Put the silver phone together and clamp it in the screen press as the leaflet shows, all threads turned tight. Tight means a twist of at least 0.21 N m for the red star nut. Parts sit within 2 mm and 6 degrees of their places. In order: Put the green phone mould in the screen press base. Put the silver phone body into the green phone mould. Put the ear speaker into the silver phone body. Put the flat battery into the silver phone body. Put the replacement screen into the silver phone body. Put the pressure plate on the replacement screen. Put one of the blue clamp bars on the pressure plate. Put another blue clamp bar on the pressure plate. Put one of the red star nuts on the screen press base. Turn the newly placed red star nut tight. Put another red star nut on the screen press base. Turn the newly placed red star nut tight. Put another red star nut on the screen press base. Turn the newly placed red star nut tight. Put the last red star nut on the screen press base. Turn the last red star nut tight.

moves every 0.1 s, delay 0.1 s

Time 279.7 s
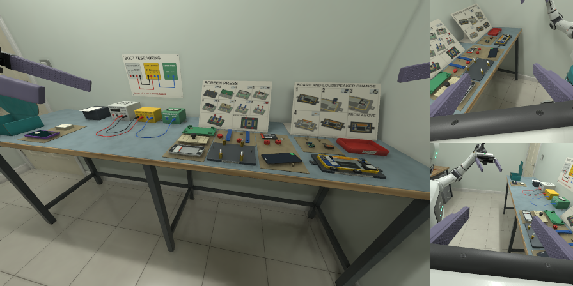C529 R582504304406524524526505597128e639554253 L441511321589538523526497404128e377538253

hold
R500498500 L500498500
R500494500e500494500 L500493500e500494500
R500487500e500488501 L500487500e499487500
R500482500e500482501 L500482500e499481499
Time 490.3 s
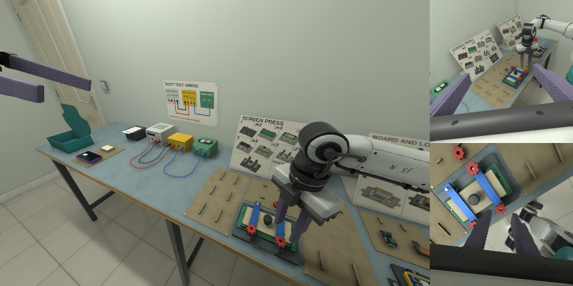C529 R553599308500600500538500407040e622546285 L441510321589538523526497404128e377538253

R501500504500493500500
R501500505500492500500
R500500506500490500500
R500500507500487500500
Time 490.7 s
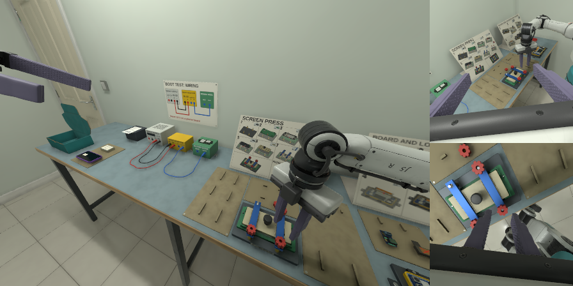C529 R553599310500600500546500411040e622546284 L441510321589538523526497404128e377538253

R501501508500485500500e499498501
R501501510500483500500e500496501
R501500511501481501500e500499500
R502501511500479501500e499500501
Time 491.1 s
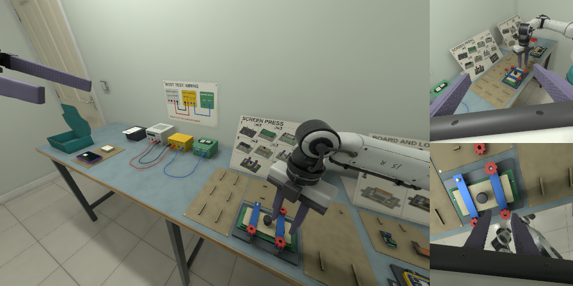C529 R553599314500600500565500424040e621546285 L441511321589538523526497404128e376538252

R502501512500478500500e498501502
R502501512501477500500e498502502
R503501513501476501500e500501500
R504501514501474501500e499499501
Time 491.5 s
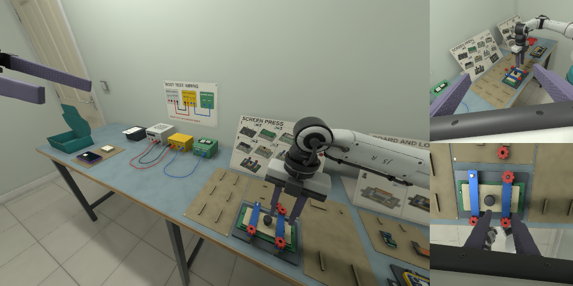C529 R554600319499600500587501451040e621546286 L441511321589538523526497404128e376538252

R504501515501473500500
R504502514501472500500
R504502514501472500500
R505502515501471500500
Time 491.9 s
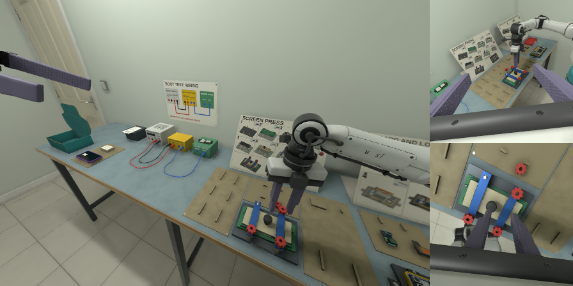C529 R556600325498600500599502490040e620546287 L441510321589538523526497404128e377538253

R505502515501471500500
R506502514501471500500
R506502514501471500500
R507502514501471500500
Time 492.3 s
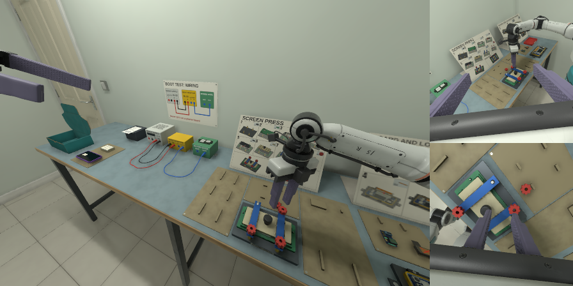C529 R558601332498600500594502534040e619547288 L441510321589538523526497404128e377538253

R507503514501471500500
R507503513501472500500
R507503512500473499500
R507503512500474499500
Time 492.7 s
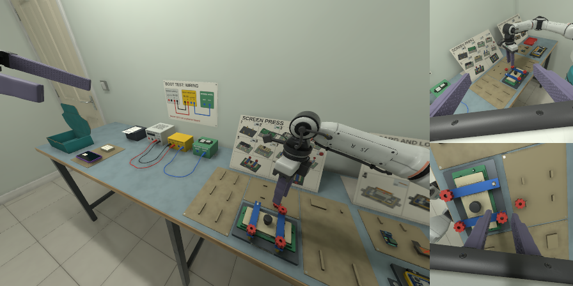C529 R561602338498600500570501571040e618547289 L441510321589538523526497404128e377538253

R507503511501475500500
R507502510501476500500
R507502509501478500500
R506502509500479499500
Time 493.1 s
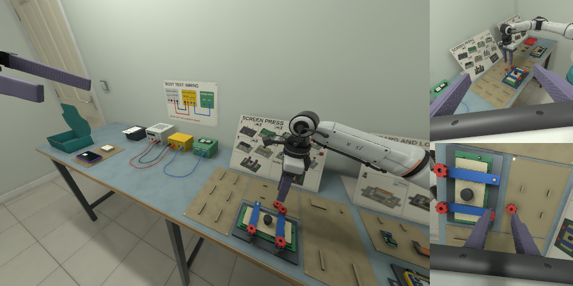C529 R564603343499600500538500593040e617548289 L441510321589538523526497404128e377538253

R506502508500481499500
R505502507500483500500
R505502506500485500500
R504502505501487499500
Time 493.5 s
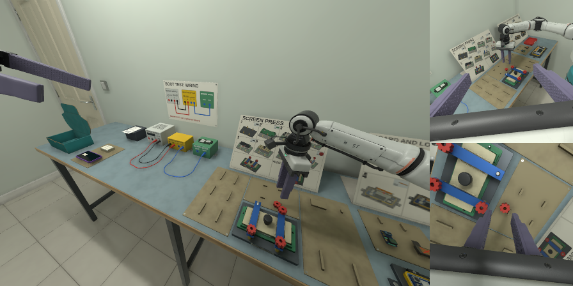C529 R567604346499600500509500600040e616548290 L441510321589538523526497404128e377538253

R504501504501489499500
R503501503500491500500
R502501503500494500500
R501501502500496500500
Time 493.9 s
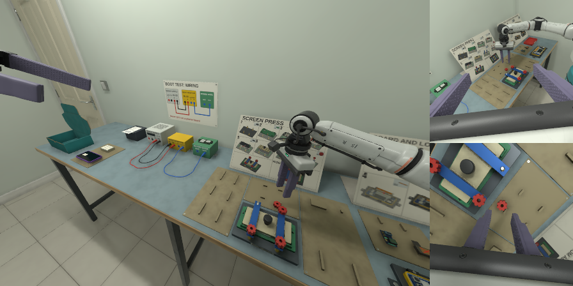C529 R569605348500600500491500600040e616548290 L441510321589538523526497404128e377538253

hold
hold
R500510500500500500503
R500521499
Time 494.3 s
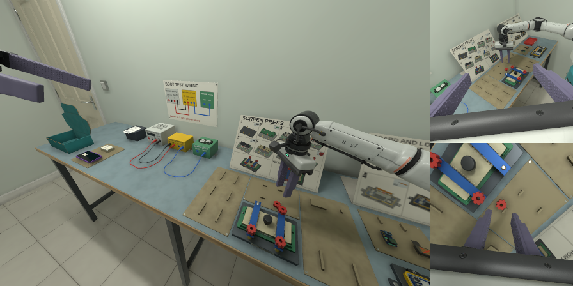C529 R569605349500600500488500599040e616548291 L441510321589538523526497404128e377538253

R501527499
R501527500
R500519500
R500511500
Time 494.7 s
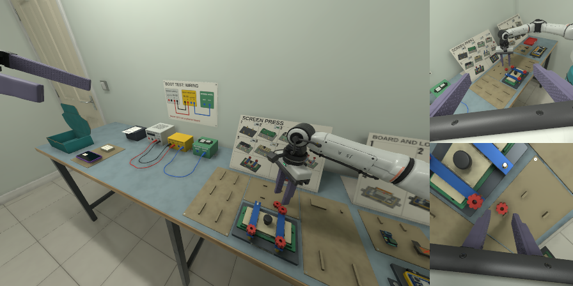C529 R569616348500600500488500599043e616552290 L441510321589538523526497404128e377538253

R500505500
hold
hold
R496507499500499500495
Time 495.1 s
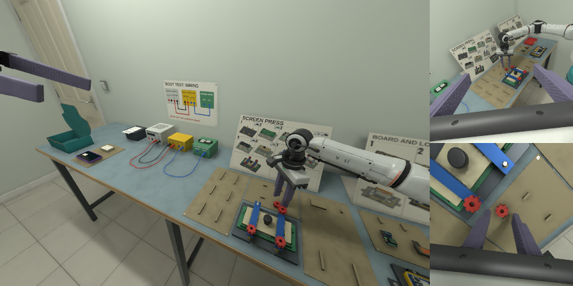C529 R569619348500600500488500599043e616553290 L441510321589538523526497404128e377538253

R494514499
R495514499e497502502
R498509500
R500504500
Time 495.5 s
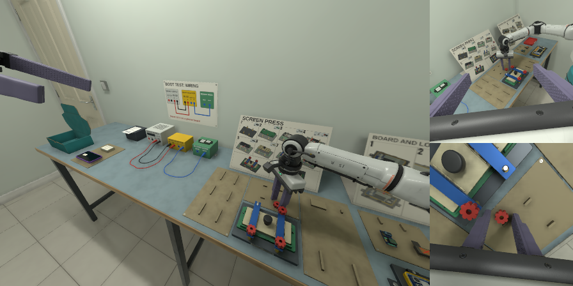C529 R567624348500600500487500599038e615555290 L441511321589538523526497404128e377538252

R500502500500500500495
hold
R500500500500500500495
hold
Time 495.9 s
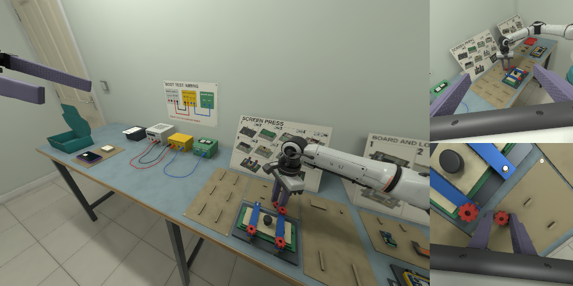C529 R567625348500600500487500599028e615555290 L441511321589538523526497404128e376538252

R501500500500500500495
hold
R500500500500500500495
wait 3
R500486500
